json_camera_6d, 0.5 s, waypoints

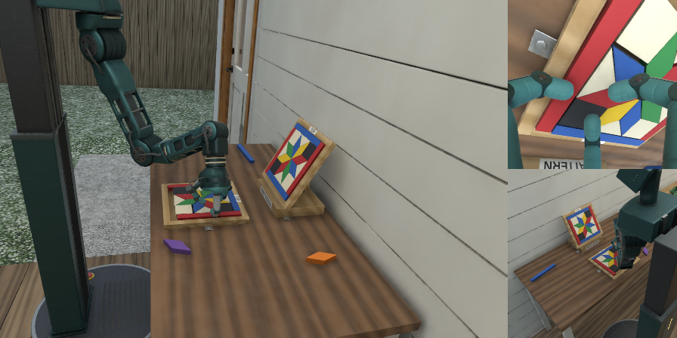R -135 118 1083, -17 77 61, -27 -63 73, 38, tips 0 -30 137, 23 13 136, -23 13 136. Base. Camera 1431, 9 -90 -42
{"arm": {"position": [-0.135, 0.118, 1.083], "rotation": [-0.948, 0.036, -0.316, -0.267, -0.632, 0.728], "gripper": 0.038, "thumb": [0.000, -0.030, 0.137], "index": [0.023, 0.013, 0.136], "middle": [-0.023, 0.013, 0.136]}, "base": [0.000, 0.000, 0.000]}

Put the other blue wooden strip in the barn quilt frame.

{"arm": {"position": [-0.107, 0.045, 1.225], "rotation": [-0.663, 0.329, -0.673, -0.732, -0.474, 0.490], "gripper": 0.038, "thumb": [0.000, -0.027, 0.137], "index": [0.023, 0.013, 0.136], "middle": [-0.023, 0.013, 0.136]}, "base": [0.000, 0.000, 0.000]}
